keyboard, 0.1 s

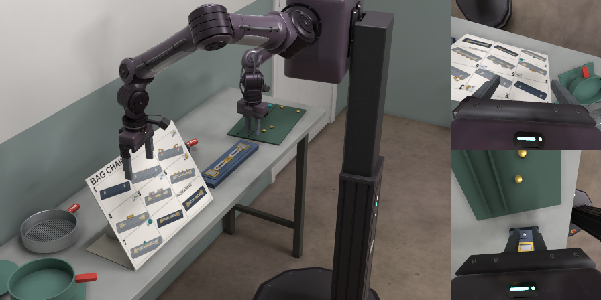R 83 1198 2219, 0 100 0, 86 0 -52, 26. L -258 971 1607, 0 100 0, -38 0 -93, 110. Base. Camera 1259, -1 50 87, 100 2 0

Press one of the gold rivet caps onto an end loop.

R> d12 w18
